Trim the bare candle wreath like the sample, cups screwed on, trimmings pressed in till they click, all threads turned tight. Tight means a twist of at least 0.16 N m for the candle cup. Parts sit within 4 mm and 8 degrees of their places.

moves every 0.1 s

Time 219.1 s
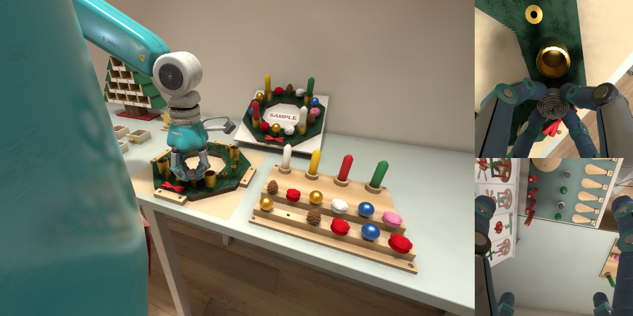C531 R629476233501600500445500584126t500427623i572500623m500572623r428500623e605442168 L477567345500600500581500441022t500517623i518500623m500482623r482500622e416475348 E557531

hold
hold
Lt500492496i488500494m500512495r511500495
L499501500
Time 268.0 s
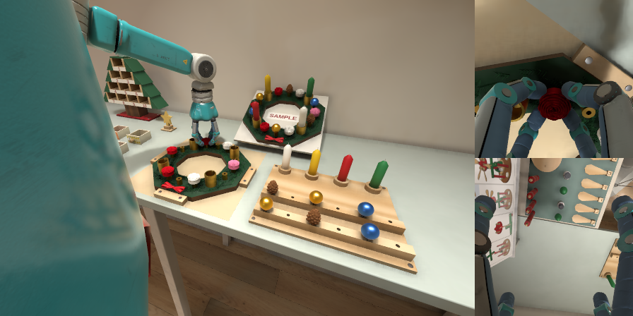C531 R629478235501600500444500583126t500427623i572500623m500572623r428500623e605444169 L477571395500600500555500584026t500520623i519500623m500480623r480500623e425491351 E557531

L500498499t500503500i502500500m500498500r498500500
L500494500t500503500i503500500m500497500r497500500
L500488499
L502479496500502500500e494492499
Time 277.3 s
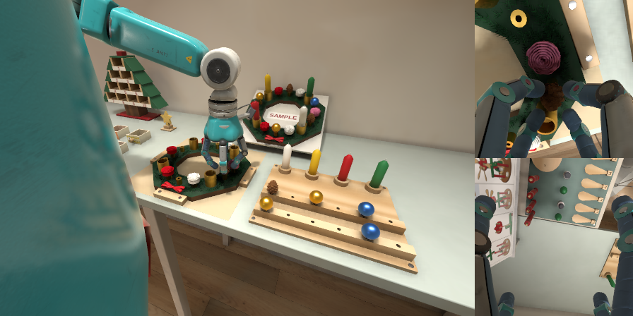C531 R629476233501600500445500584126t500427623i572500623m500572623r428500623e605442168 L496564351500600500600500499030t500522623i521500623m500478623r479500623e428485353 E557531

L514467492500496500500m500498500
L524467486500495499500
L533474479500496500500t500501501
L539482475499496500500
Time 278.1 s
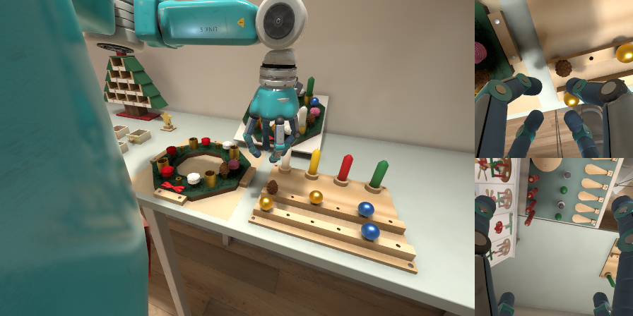C531 R629476233501600500445500584126t500427623i572500623m500572623r428500623e605442168 L520548336500600500599500512035t500524623i524500623m500476623r476500623e450493355 E557531

L508500494
hold
hold
hold
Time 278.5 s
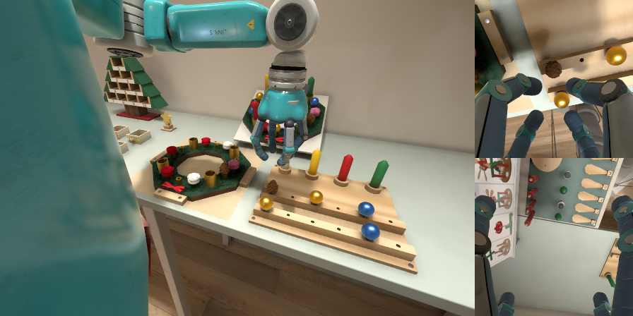C531 R629476233501600500445500584126t500427623i572500623m500572623r428500623e605442168 L522549335500600500599500514035t500524623i524500623m500476623r476500623e453495355 E557531

hold
L499509500
L499520500
L499529500
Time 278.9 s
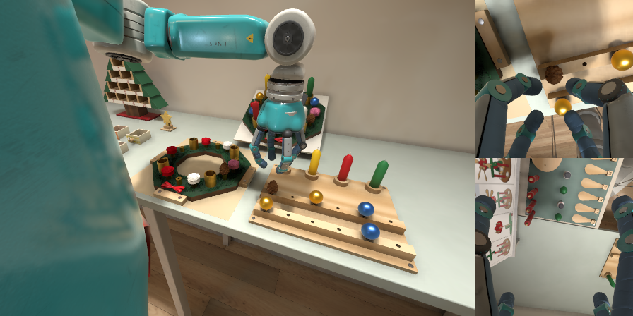C531 R629476233501600500445500584126t500427623i572500623m500572623r428500623e605442168 L522555335500600500599500514035t500524623i524500623m500476623r476500623e452497355 E557531

L499532500
L499530499
L499525499
L499518500
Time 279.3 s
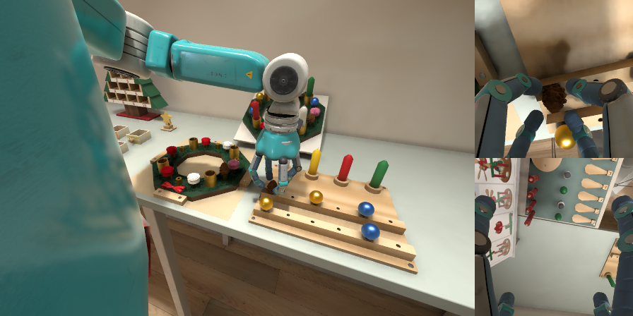C531 R629476233501600500445500584126t500427623i572500623m500572623r428500623e605442168 L522568335500600500599500514035t500524623i524500623m500476623r476500623e452503352 E557531

L500510499
L500504499
hold
L499498500
hold
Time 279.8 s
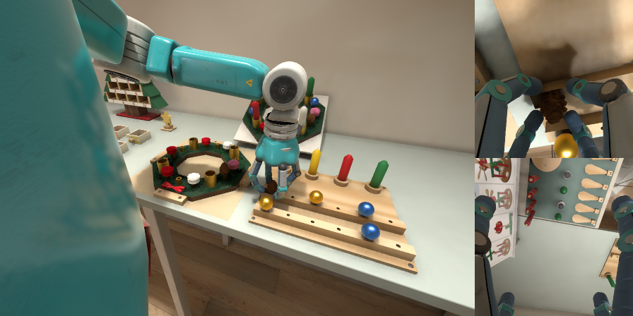C531 R629476233501600500445500584126t500427623i572500623m500572623r428500623e605442168 L522570335500600500599500514035t500524623i524500623m500476623r476500623e453505352 E557531

hold
hold
L499499500500499500500t500494500i495500500m500505500r504500501
L499499500500497500500
L500499499501497500500t500494500i495500500m500505500r504500500
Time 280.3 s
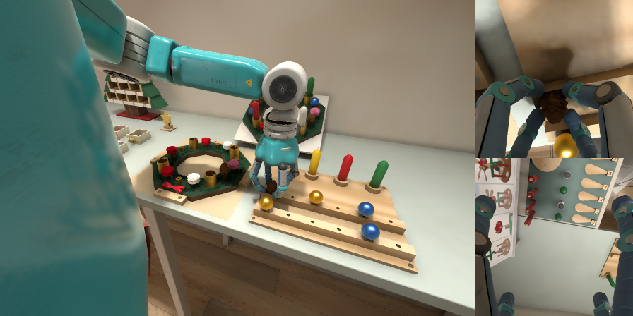C531 R629476233501600500445500584126t500427623i572500623m500572623r428500623e605442168 L522570335500600500599500516026t500519624i520500623m500480623r479500624e452505352 E557531

L500498499501497500500t500494500i495500500m500506500r506500500
L499498499500497500500t500494500i495500500m500506500r506500500
L499498500t500499500i495500500m500501500r506500500
L499493500500499500500t500496498i496500498m500505497r504500498
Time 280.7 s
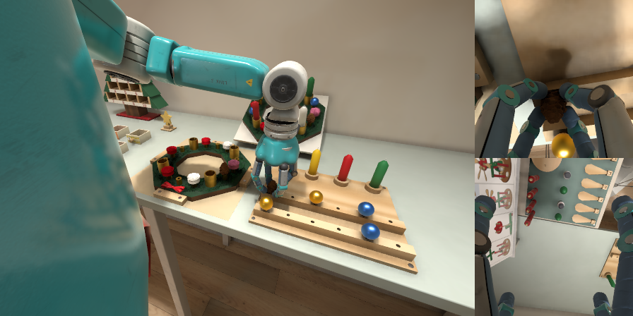C531 R629476233501600500445500584126t500427623i572500623m500572623r428500623e605442168 L522569335500600500598500519022t500517624i517500624m500481624r482500625e452505352 E557531

L499487500t500491495i490500495m500513494r511500494
L500479500t500486493i484500491m500519490r517500490
L498473502t500486492i482500490m500521489r519500489
L491473513500499500500t500486493
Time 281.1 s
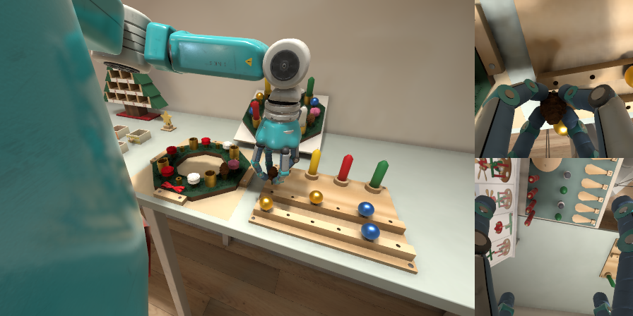C531 R630476233501600500445500584126t500427623i572500623m500572623r428500623e605442168 L522560336500600500598500520019t500515623i516500623m500483623r484500623e452501353 E557531

L483477527500498499500m500520490r518500491
L476484537499497500500
L473490542500497500500
L472494543500497500500
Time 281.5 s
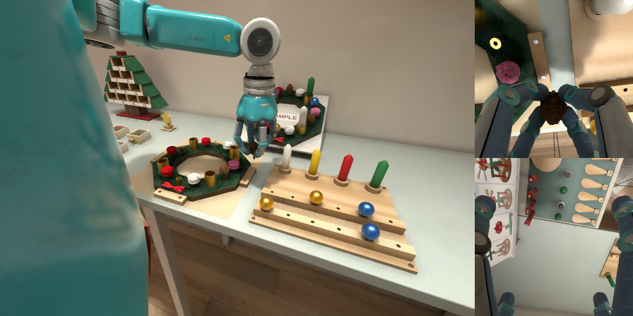C531 R628477233501600500445500583126t500427623i572500623m500572623r428500623e604443167 L510555352500600500597500525019t500515623i516500623m500483623r484500623e439492354 E557531

L472495544500497500500
L472496545500497500500
L472497544500496500500
L472499543501496500500
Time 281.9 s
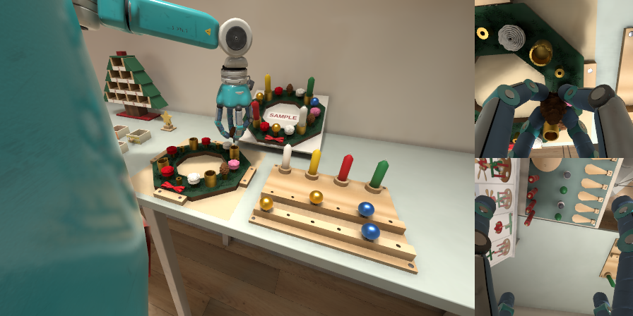C531 R629476233501600500445500584126t500427623i572500623m500572623r428500623e605442168 L500553373500600500596500530019t500515623i516500623m500483623r484500623e432484354 E557531

L472499543501497500500
L475499539500497500500
L479499533500497500500
L484500524501497500500
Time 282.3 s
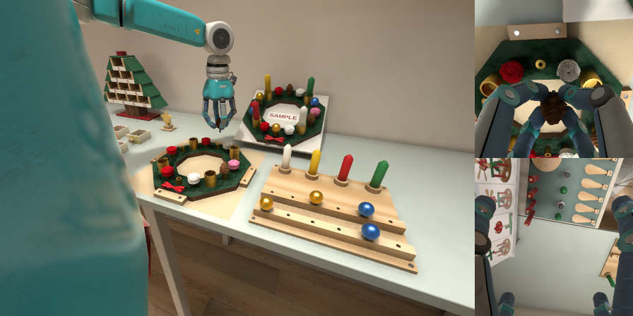C531 R630476233501600500445500584126t500427623i572500623m500572623r428500623e605442168 L490554389500600500594500534019t500515623i516500623m500483623r484500623e429481354 E557531

L489500517501498500500
L494499508
L498499502500499500500
hold
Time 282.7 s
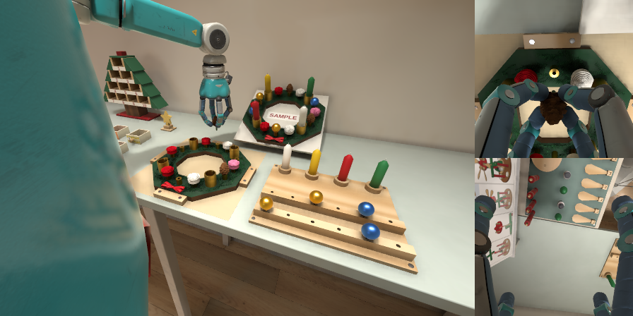C531 R630476233501600500445500584126t500427623i572500623m500572623r428500623e605442168 L488554392500600500593500536019t500515623i516500623m500483623r484500623e429481354 E557531

hold
L500509500
L500520500
L500524500
